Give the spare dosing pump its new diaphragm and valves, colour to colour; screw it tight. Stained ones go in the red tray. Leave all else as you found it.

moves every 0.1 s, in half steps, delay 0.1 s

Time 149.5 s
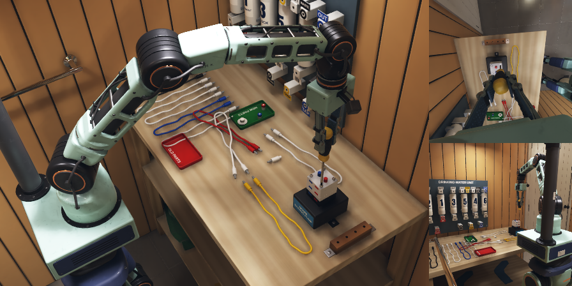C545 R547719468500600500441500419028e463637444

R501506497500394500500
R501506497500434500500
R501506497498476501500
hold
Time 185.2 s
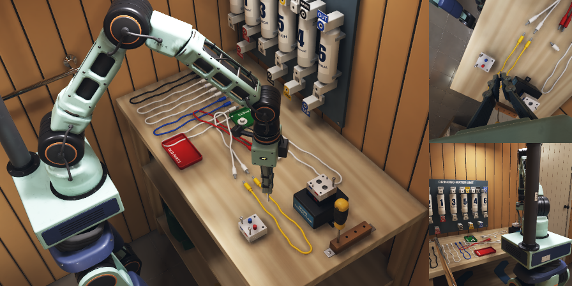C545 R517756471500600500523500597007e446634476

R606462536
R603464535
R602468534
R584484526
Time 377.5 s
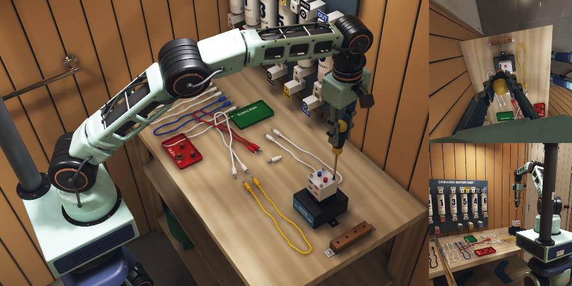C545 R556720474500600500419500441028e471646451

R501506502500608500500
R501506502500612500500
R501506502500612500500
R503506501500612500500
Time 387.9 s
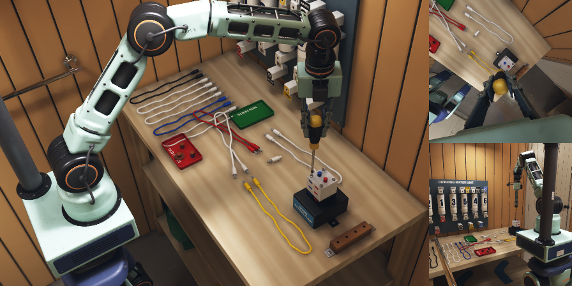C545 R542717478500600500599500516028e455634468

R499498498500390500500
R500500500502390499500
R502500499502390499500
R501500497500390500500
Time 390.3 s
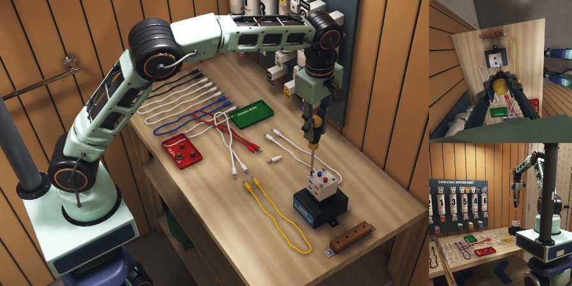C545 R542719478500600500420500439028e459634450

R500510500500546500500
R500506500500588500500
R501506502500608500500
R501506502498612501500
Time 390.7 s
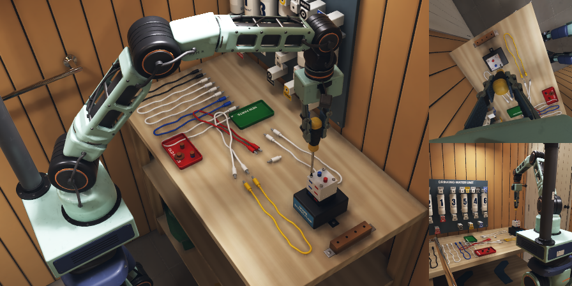C545 R541720477500600500401500490028e458634452

R501506502500610500500
R501506502500610500500
R501506502500610500500
R501506502500612500500
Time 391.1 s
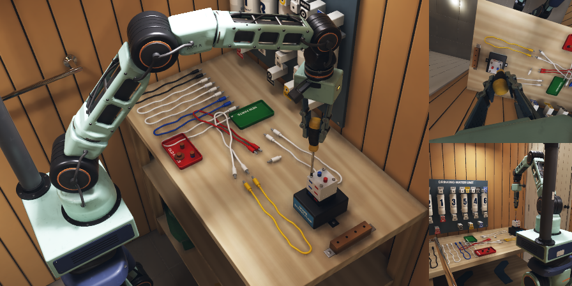C545 R541720477500600500425500567028e457634457

R501506502500612500500
R501506502502612499500
R501506502502612499500
R501506502500610500500
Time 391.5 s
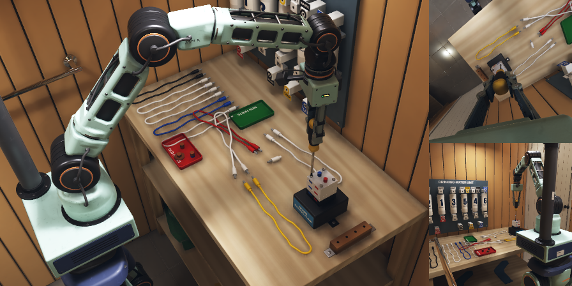C545 R541720477500600500489500599028e456634460

R502506504500612500500
R501506502500612500500
R503506501502612499500
R503506501502612499500
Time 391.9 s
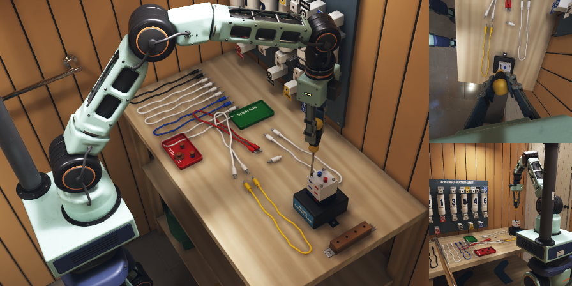C545 R541720477500600500573500568028e456634466

R501506502500612500500
R502506504500612500500
R502506504500612500500
R501506502500612500500
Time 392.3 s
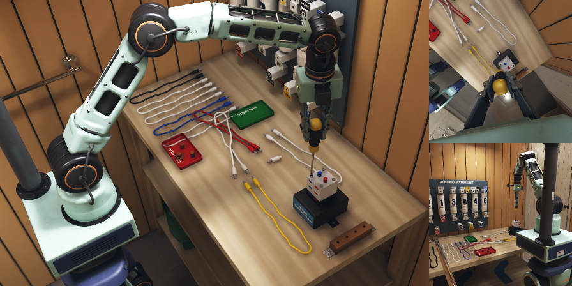C545 R541720477500600500600501491028e455635470

R501506502500612500500
R501506502500604500500
R502506504499566498500
R502506504499524498500
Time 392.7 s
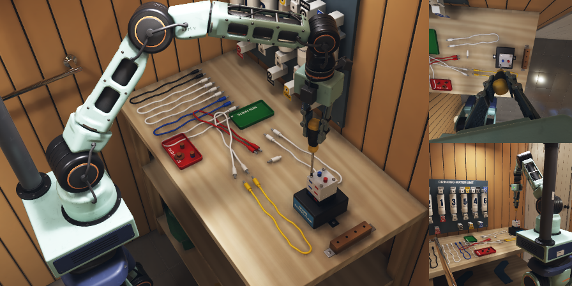C545 R541720477500600500571500429028e455636474

hold
hold
R502494499
R503484501500494500500
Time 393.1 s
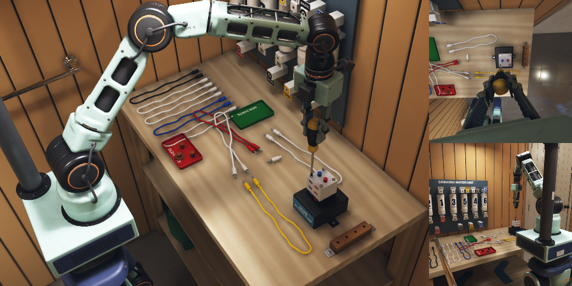C545 R541720478500600500570500428028e454636475

R502484499500454500500
R499492498502412499500
R500498500502394499500
R500500500499392498500
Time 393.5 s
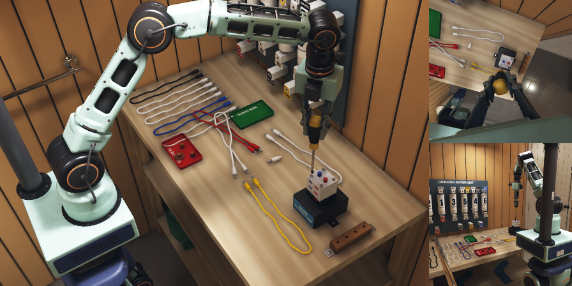C545 R542717477500600500597500475028e455635471

R500500500499390498500
R497500499500388500500
R499500498500388500500
R500500500500390500500
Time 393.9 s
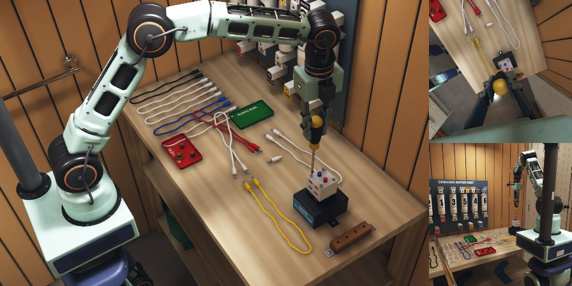C545 R541718477500600500583500555028e455634466

R500498500500392500500
R500498500500390500500
R500498500500388500500
R500500500500390500500
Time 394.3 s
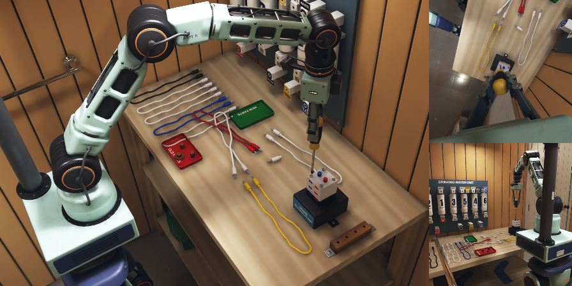C545 R541717477500600500526500597028e455633463

R502500499500390500500
R502500499500390500500
R500500500500390500500
R498500501500390500500
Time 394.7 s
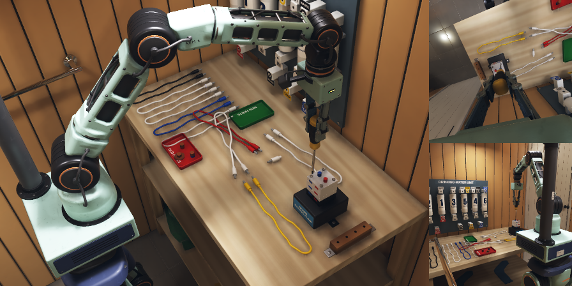C545 R542717477500600500438500578028e457633458

R498500501500388500500
R500500500500390500500
R500500500500390500500
R501502502500390500500
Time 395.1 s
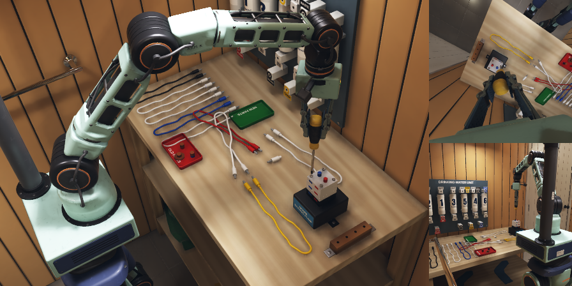C545 R542718477500600500400500505028e458633454

R498502501500390500500
R500504500500398500500
R500510500500434500500
R500516500500484500500
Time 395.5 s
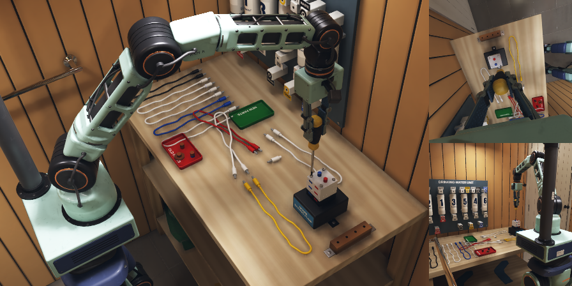C545 R542719478500600500420500440028e459634450

R498512501500544500500
R500508500500590500500
R500506500500608500500
R501506502500610500500
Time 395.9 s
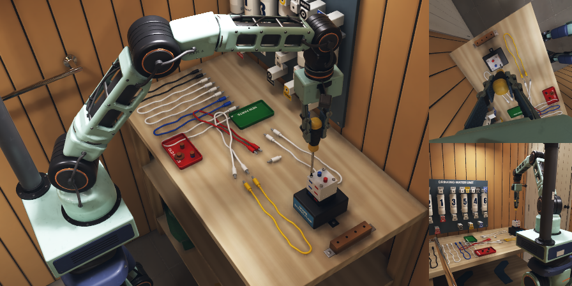C545 R541720477500600500401500490028e458634453

R501506502500610500500
R501506502500612500500
R501506502500612500500
R501506502500612500500
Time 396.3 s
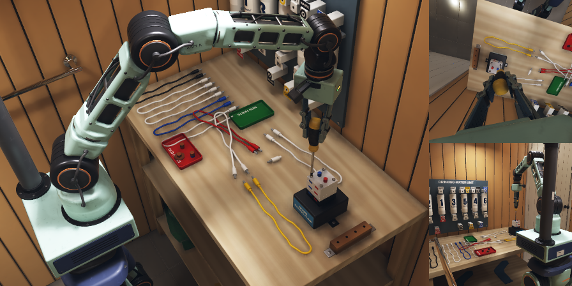C545 R541720477500600500425500566028e457633457

R501506502500612500500
R501506502502614499500
R501506502502612499500
R503506501500612500500
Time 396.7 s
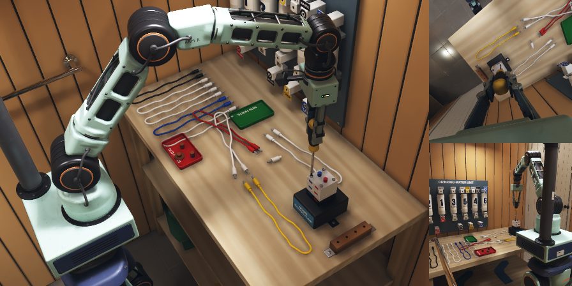C545 R541720477500600500489500599028e456633461

R503506503500612500500
R501506502500614500500
R501506502500612500500
R501506502500612500500
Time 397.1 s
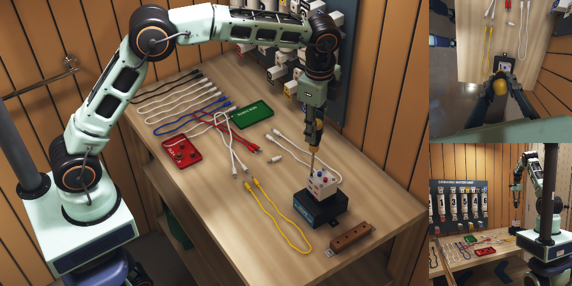C545 R541720477500600500574500567028e456634466

R501506502500610500500
R501506502499612498500
R501506502500614500500
R503506501500612500500
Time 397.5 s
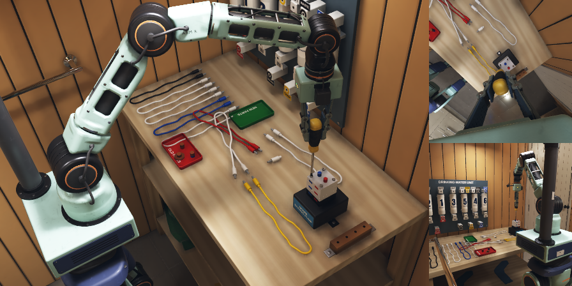C545 R541720477500600500600500501028e455635470

R503506501500612500500
R501506502500604500500
R501506502499566498500
hold
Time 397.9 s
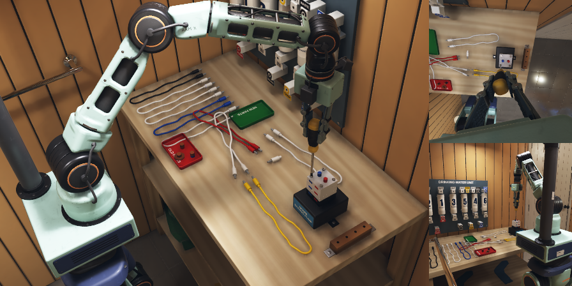C545 R541720477500600500571500429028e455637475

hold
R503506501500502500500
hold
hold
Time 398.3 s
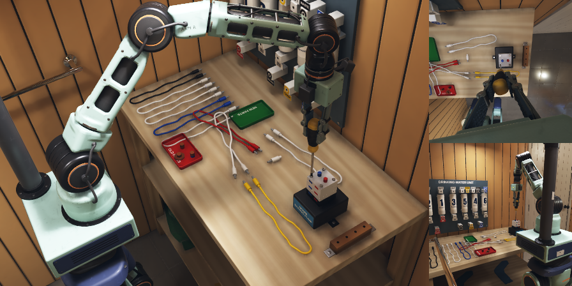C545 R541720478500600500569500428028e455637475

R500494500
R500484500500492500500
R500484500502454499500
R500492500502412499500
